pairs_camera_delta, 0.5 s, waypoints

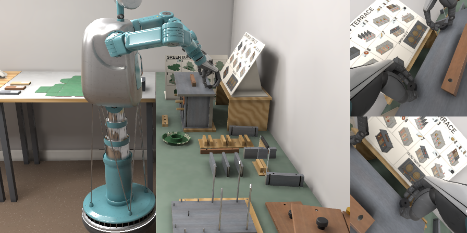R 185 -166 1991, -1 94 35, 99 -4 14, 29, tips 15 25 124, 24 68 125, 6 68 125. L 172 -255 2222, -2 93 37, -92 -16 35, 28, tips 15 -26 125, 24 -68 126, 7 -69 126. Base. Camera 788, 2 -93 -36

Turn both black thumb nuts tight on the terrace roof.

R: position x=+0 y=-1 z=+0 rotation rx=+0.6 ry=-39.5 rz=-14.8 grip=+1 thumb thumb_x=-1 thumb_y=-1 thumb_z=+0 index index_x=+0 index_y=+0 index_z=+0 middle middle_x=+0 middle_y=+0 middle_z=+0 | L: position x=+2 y=-1 z=+0 rotation rx=+0.6 ry=-39.5 rz=-16.2 grip=+1 thumb thumb_x=+0 thumb_y=+0 thumb_z=+0 index index_x=+0 index_y=+0 index_z=+0 middle middle_x=+0 middle_y=+0 middle_z=+0 | base forward=+0 left=+0 turn_left=+0.0
